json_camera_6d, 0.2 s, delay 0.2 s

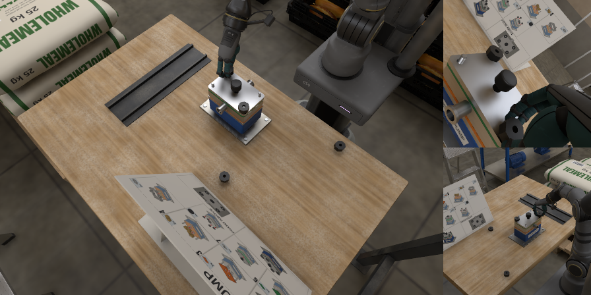R 20 -218 800, 2 45 89, -51 77 -38, 19, tips 8 22 104, 22 53 105, 6 55 105. Base. Camera 1603, -2 -44 -90
{"arm": {"position": [0.020, -0.218, 0.800], "rotation": [0.861, 0.447, -0.242, -0.508, 0.774, -0.377], "gripper": 0.019, "thumb": [0.008, 0.022, 0.104], "index": [0.022, 0.053, 0.105], "middle": [0.006, 0.055, 0.105]}, "base": [0.000, 0.000, 0.000]}

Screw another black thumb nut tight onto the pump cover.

{"arm": {"position": [0.020, -0.218, 0.801], "rotation": [0.847, 0.469, -0.253, -0.532, 0.762, -0.370], "gripper": 0.005, "thumb": [0.025, 0.054, 0.089], "index": [0.017, 0.036, 0.098], "middle": [0.005, 0.039, 0.097]}, "base": [0.000, 0.000, 0.000]}
